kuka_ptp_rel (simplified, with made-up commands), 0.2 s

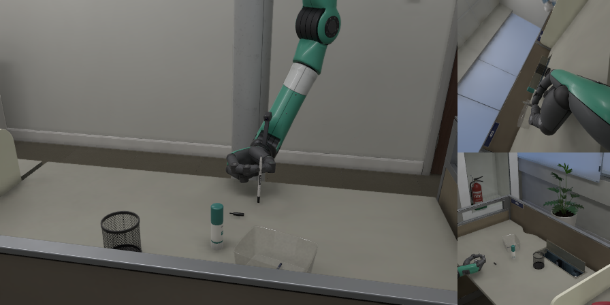R joints 96 -11 46 140 -66 -61, 227 -348 76, 91 -39 12, -38 -92 -6, 0, tips 23 48 133, 29 67 136, 9 56 79. Camera 831 -1053 525, -65 65 -40, 70 71 1

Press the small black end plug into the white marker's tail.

PTP_REL {A1 0.27, A2 -1.71, A3 3.85, A4 -1.38, A5 2.40, A6 1.54}
SET_thumb({thumb_x -0.6, thumb_y -2.8, thumb_z 1.9})
SET_index({index_x -0.7, index_y 2.9, index_z 1.3})
